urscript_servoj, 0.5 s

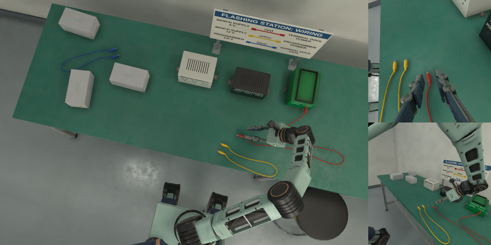R joints 57 57 30 83 9 66 -126, 496 -179 835, 4 63 -77, 100 -6 0, 27. Torso joints 312. Base. Camera 176 65 2317, 20 5 -98, 22 -98 0
servoj([0.9963, 0.9940, 0.5223, 1.4443, 0.1580, 1.1586, -2.2068])
rq_move(206)
set_torso([0.312])
set_base([0.000, 0.000, 0.0000])

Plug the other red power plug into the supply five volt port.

servoj([0.9949, 0.9896, 0.5306, 1.4934, 0.1509, 1.1361, -2.2265])
set_base([0.000, 0.000, 0.0003])
